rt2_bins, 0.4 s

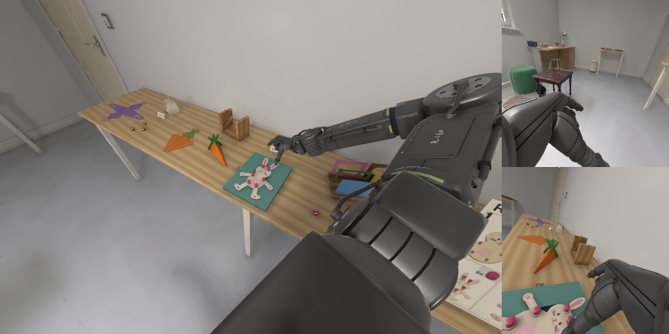R 460 -459 139, 33 28 -90, 88 -44 18, 60, tips 12 -10 103, 13 89 104, 6 36 62, -8 34 56, -18 33 50. L 380 427 19, 56 -43 -71, -61 -79 -1, 61, tips 12 10 103, 13 -89 104, 5 -37 62, -8 -34 55, -18 -33 50. Base. Head -40 46. Camera 114 -52 607, 53 -45 -72, -64 -77 0

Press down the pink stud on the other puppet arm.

0 85 161 162 175 130 143 64 128 128 128 128 128 128 128 128 128 128 128 128 128 128 128 127 128 128 128 128 128 61 128 128 128 128 128 128 128 128 128 128 128 128 128 128 128 128 128 128 128 128
